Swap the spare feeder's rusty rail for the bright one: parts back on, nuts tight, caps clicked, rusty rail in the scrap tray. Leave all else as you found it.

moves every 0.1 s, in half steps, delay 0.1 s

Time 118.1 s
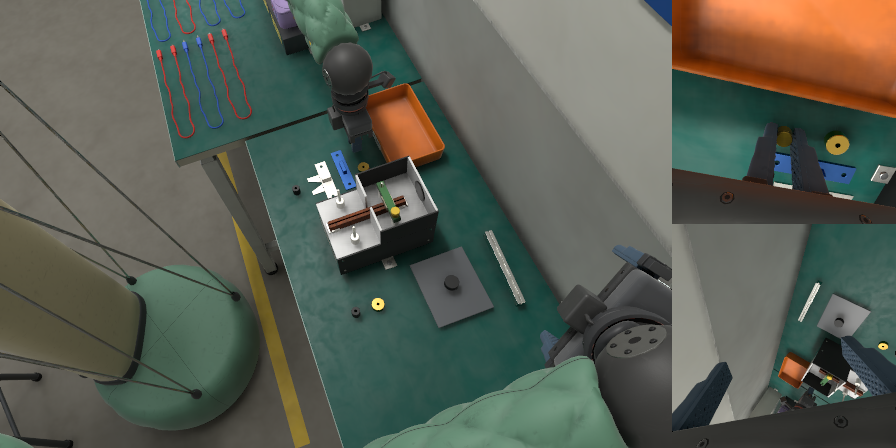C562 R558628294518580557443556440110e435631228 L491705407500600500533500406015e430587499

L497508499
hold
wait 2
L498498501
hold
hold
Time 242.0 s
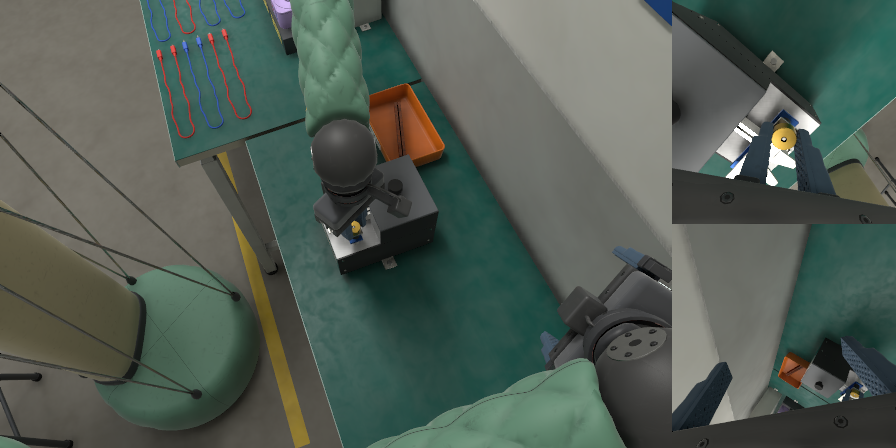C562 R558628294518580557443556440110e435631228 L492678343500600500433500426023e465572455

hold
hold
L496498502500480500500
L497498503499450498500
L497498503499420498500
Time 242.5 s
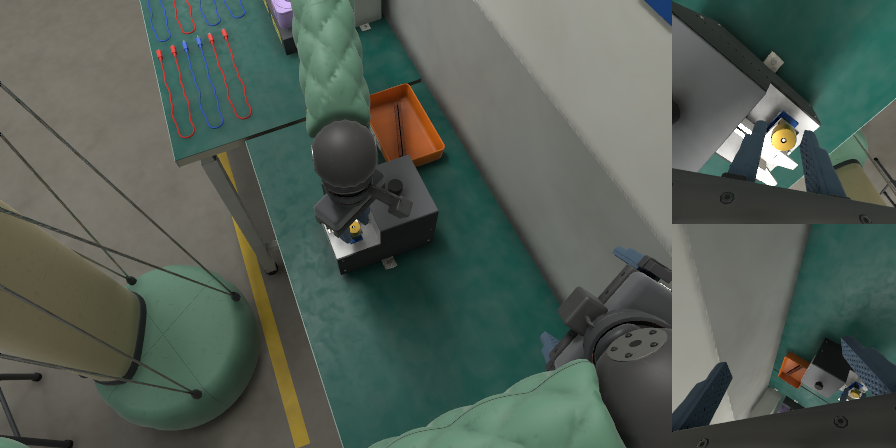C562 R558628294518580557443556440110e435631228 L492678342500600500436500423035e465573456

L497496503500398500500
L496498502500386500500
L498498501500380500500
L498498501500382500500
L499498503500382500500
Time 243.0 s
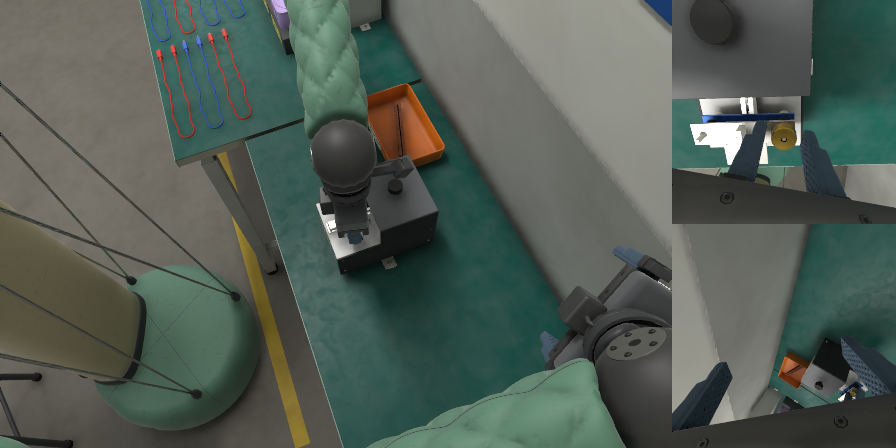C562 R558628294518580557443556440110e435631228 L491678343500600500519500402035e461581458

L497498503500384500500
L496498502499382498500
L498498501499384498500
L498498501500382500500
L498498501500380500500
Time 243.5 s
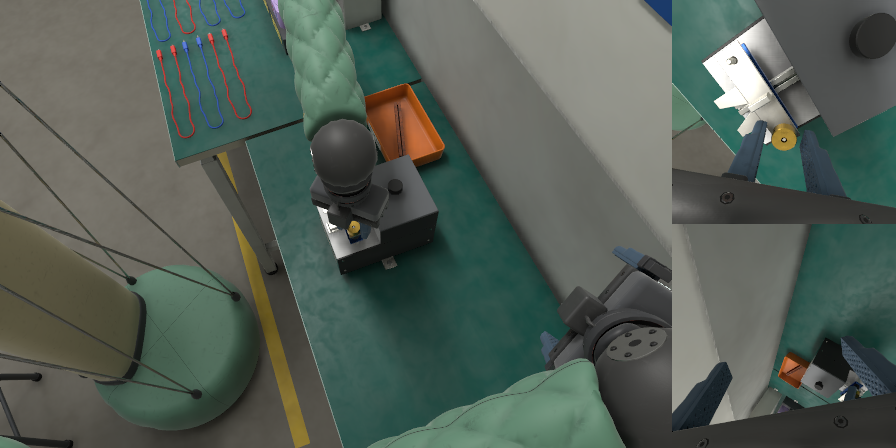C562 R558628294518580557443556440110e435631228 L492678343500600500594500467035e455593460

L496498502502382499500
L496498502502382499500e479546492
L498498501500384500500
L498498501499380498500
L497498503499382498500
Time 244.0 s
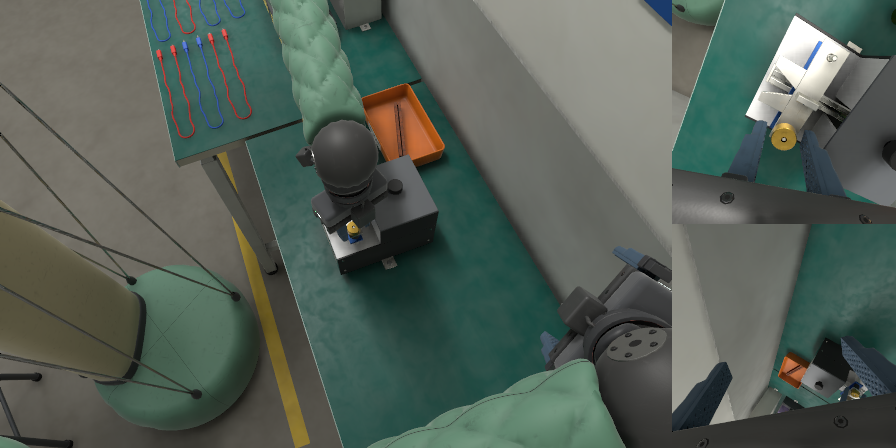C562 R558628294518580557443556440110e435631228 L492678342499600500575500566035e449605460

L496496502500382500500
L499498503500380500500
L498498501502380499500
L498498501502384499500
L497498499500384500500
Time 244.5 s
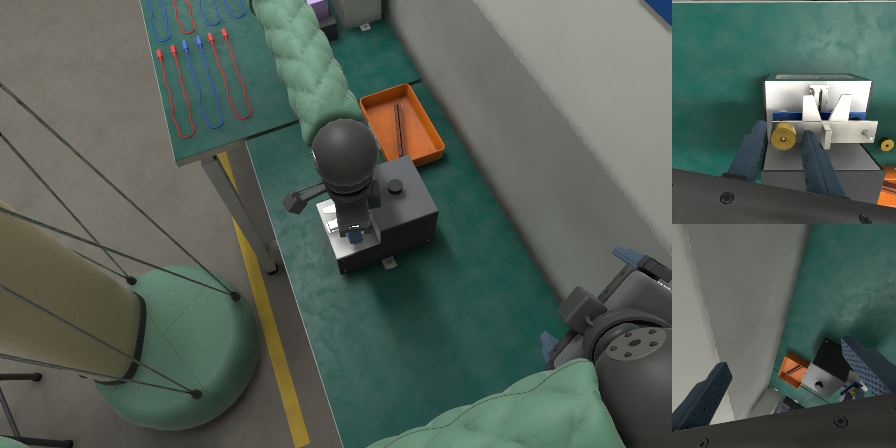C562 R558628294518580557443556440110e435631228 L492678343500600500479500598035e440619458

L496498502500384500500
L497498503500394500500
L497498503502408499500
L498498501502440499500
L497498499499474498500
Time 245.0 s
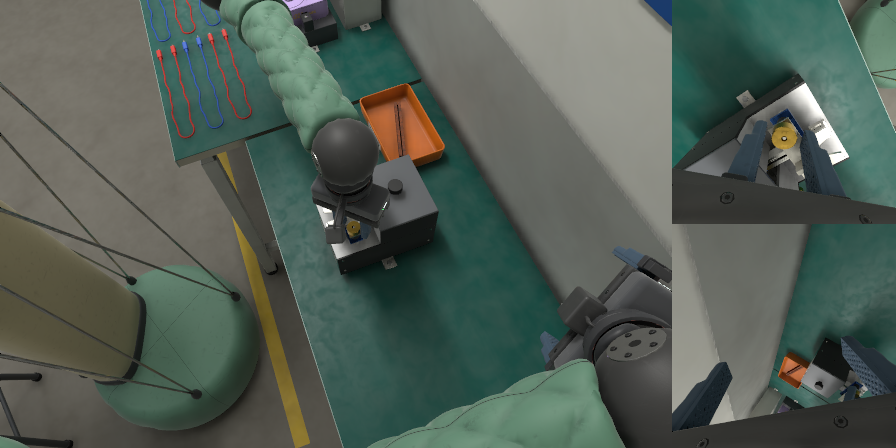C562 R558628294518580557443556440110e435631228 L492678343499600500407499537035e431632454

L498498501499494498500
hold
L499496503500500500465
hold
hold
